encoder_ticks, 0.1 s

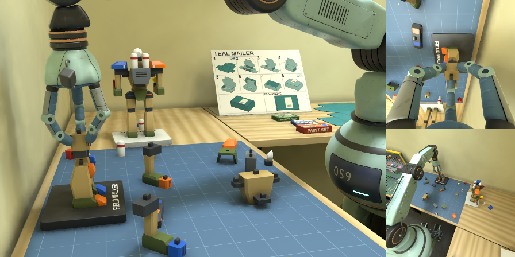R joints 6 57 31 -2 85 39, 655 -78 933, -5 -5 -100, 71 -70 -1, 27, tips 0 -18 146, 19 12 146, -20 13 146. Torso joints 236. Base. Camera 776 585 1099, -45 -86 -23, -89 46 0
2112,2696,2406,2025,3014,2494,27,0,-18,146,19,12,146,-20,13,146,236,0,0,2048

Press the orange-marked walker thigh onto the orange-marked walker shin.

2112,2698,2410,2026,3008,2494,12,0,-10,142,10,8,142,-8,5,140,236,0,0,2048
